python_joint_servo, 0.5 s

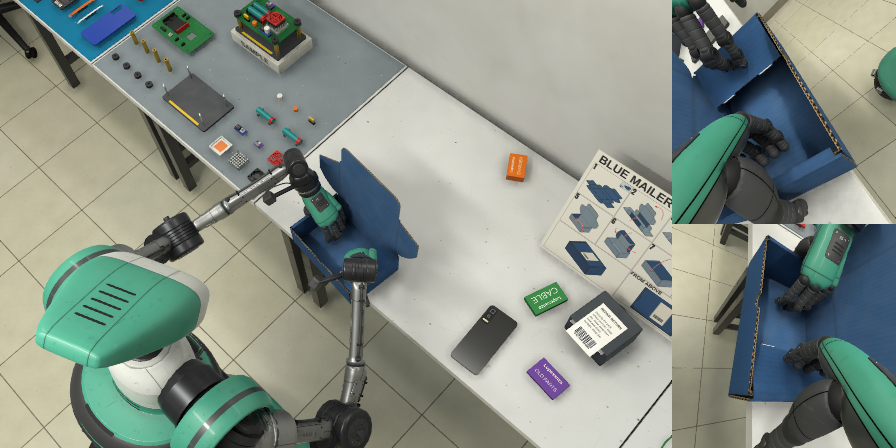R joints 43 21 -28 105 42 -96 -19, 509 -99 80, 0 -22 -98, 55 81 -18, 96, tips 15 -10 124, 21 103 125, 3 102 125, -13 104 121, -28 102 104. L joints 55 13 -28 67 57 -96 -69, 567 104 22, 1 15 -99, 7 99 15, 57, tips 15 -10 124, 21 -82 125, 4 -81 125, -13 -78 122, -27 -79 110. Torso joints 228. Base. Camera 21 -651 1699, 30 38 -87, 69 -72 -7
right.servo_j([0.743, 0.369, -0.492, 1.834, 0.728, -1.676, -0.340])
right.gripper.move(0.096)
right.move_thumb(0.015, -0.010, 0.124)
right.move_index(0.021, 0.103, 0.125)
right.move_middle(0.003, 0.102, 0.125)
right.move_ring(-0.013, 0.104, 0.121)
right.move_little(-0.028, 0.102, 0.104)
left.servo_j([0.963, 0.226, -0.484, 1.161, 0.993, -1.673, -1.203])
left.gripper.move(0.057)
left.move_thumb(0.015, -0.010, 0.124)
left.move_index(0.021, -0.082, 0.125)
left.move_middle(0.004, -0.081, 0.125)
left.move_ring(-0.013, -0.078, 0.122)
left.move_little(-0.027, -0.079, 0.110)
torso.move(0.228)
base.move(0.000, 0.000, 0.000)

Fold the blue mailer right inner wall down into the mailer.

right.servo_j([0.796, 0.372, -0.431, 1.576, 1.056, -1.593, -0.887])
right.gripper.move(0.067)
right.move_thumb(0.015, 0.015, 0.127)
right.move_index(0.021, 0.090, 0.127)
right.move_middle(0.004, 0.095, 0.125)
right.move_ring(-0.013, 0.096, 0.121)
right.move_little(-0.028, 0.098, 0.106)
left.servo_j([0.958, 0.225, -0.501, 1.151, 0.972, -1.661, -1.208])
left.gripper.move(0.056)
left.move_thumb(0.015, -0.012, 0.124)
left.move_middle(0.004, -0.082, 0.125)
left.move_ring(-0.013, -0.077, 0.122)
